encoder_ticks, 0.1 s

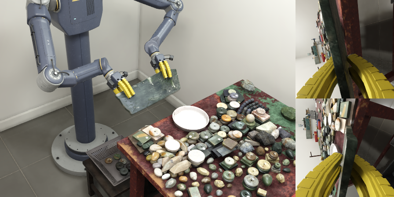R joints 59 25 -107 119 22 -107 -135, 554 -35 864, 88 14 -46, -46 -6 -89, 9. L joints 52 60 -101 123 -10 -63 30, 545 256 854, 87 -24 -44, -44 7 -90, 11. Camera 1633 -980 1963, -56 56 -61, 68 73 5
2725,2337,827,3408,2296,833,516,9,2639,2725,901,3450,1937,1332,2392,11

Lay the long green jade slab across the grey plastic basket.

2701,2386,797,3426,2263,843,530,2,2614,2670,886,3432,1934,1311,2378,0
